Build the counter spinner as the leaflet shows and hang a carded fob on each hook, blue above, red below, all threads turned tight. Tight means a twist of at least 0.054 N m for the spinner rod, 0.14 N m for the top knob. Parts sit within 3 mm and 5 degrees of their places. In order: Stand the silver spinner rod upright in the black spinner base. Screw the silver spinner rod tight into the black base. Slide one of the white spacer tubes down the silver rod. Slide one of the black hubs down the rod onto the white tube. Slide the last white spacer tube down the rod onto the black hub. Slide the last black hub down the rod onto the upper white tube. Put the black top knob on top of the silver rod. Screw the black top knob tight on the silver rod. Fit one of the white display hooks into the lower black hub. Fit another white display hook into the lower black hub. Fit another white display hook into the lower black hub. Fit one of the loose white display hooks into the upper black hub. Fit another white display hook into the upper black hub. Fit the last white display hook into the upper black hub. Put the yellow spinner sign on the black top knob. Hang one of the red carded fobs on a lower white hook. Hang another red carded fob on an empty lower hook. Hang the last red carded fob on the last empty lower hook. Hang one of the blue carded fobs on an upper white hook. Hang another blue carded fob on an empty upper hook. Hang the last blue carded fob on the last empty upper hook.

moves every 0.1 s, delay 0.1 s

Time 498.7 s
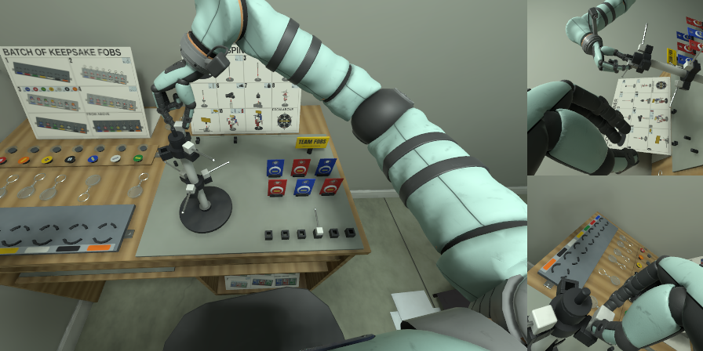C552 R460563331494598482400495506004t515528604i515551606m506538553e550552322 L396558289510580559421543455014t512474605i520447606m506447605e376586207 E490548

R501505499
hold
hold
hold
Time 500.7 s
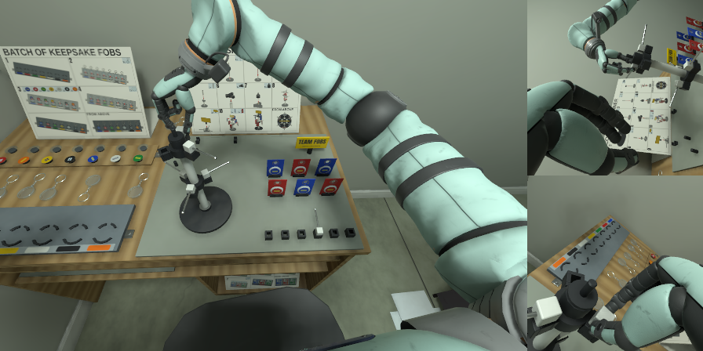C552 R459565331496598482400496496004t515527604i513550605m506538552e548552322 L396558289510580559421543455014t512474605i520447606m506447605e376586207 E490548

hold
R501499499t499511497i502488496
Rt500503499i501497499
Rt500499500i500501500
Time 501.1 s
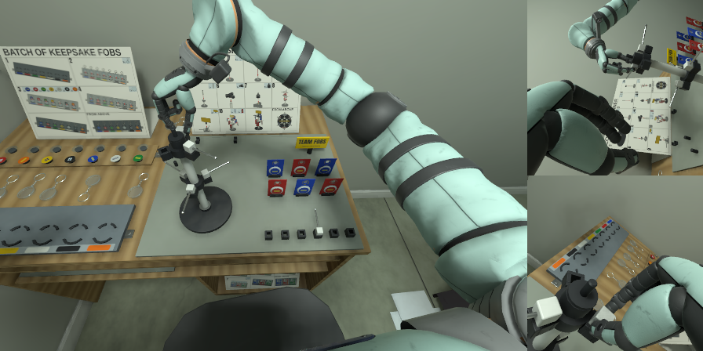C552 R459565331496598482400495497005t515527605i513551605m506538552e548552322 L396558289510580559421543455014t512474605i520447606m506447605e376586207 E490548

Rt501499500i500501500
Rt500498500i499501500
Rt500498500i499502500
Rt500494500i500506500m500500502
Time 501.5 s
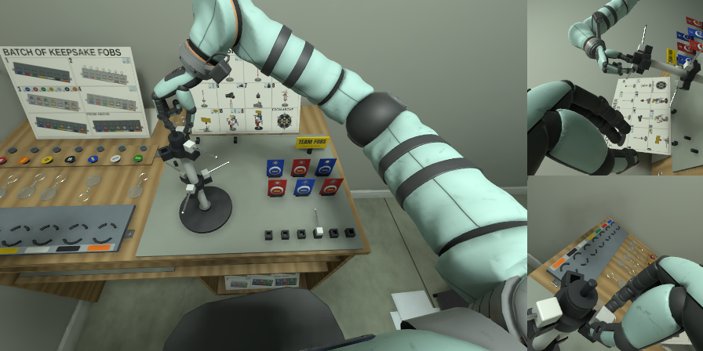C552 R459565331496598482400495497008t515525605i513553606m506538552e548552322 L396558289510580559421543455014t512474605i520447606m506447605e376586207 E490548

Rt499496500m500499503
Rt498497500m500499506
Ri500501500
Rm500500505
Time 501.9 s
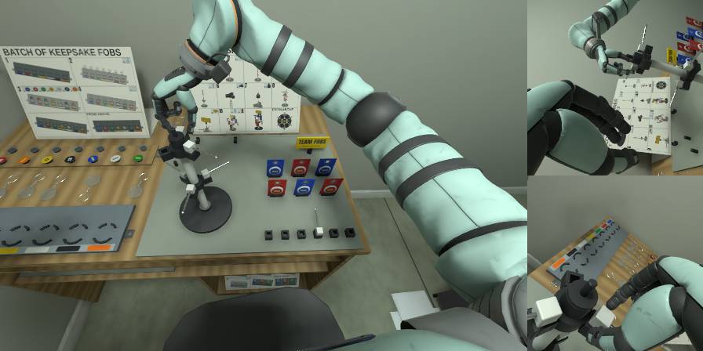C552 R459565331496598482400495497014t514521605i513558606m506537558e548552322 L396558289510580559421543455014t512474605i520447606m506447605e376586207 E490548

Rt499500500m500500504
Rm500499503
Rm500500502
R502496500
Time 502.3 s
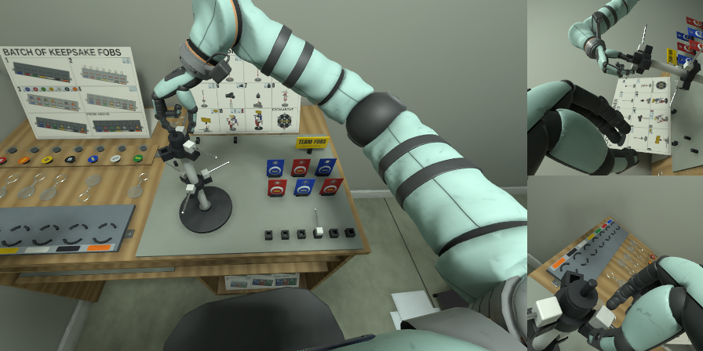C552 R459565331496598482400495497014t513521605i513558606m506537562e548552322 L396558289510580559421543455014t512474605i520447606m506447605e376586207 E490548

R502487501
R503478501500498500500
R509477499502491500500
R516482496503483500500
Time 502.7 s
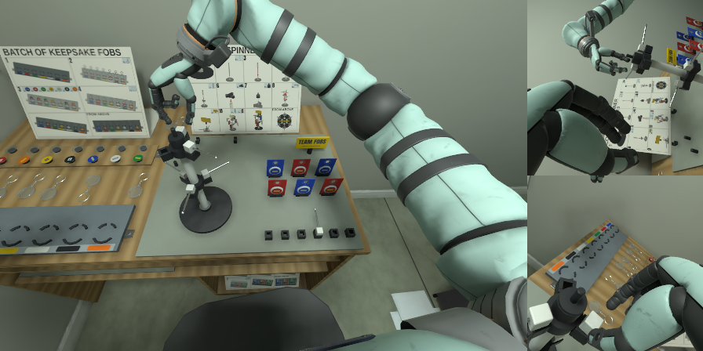C552 R461558332497599483401496490014t513521605i513558606m506537562e547547322 L396558289510580559421543455014t512474605i520447606m506447605e376586207 E490548

R522490493504476499500
R527498491504471499500
R528504490504470500500
R528508489504469501500
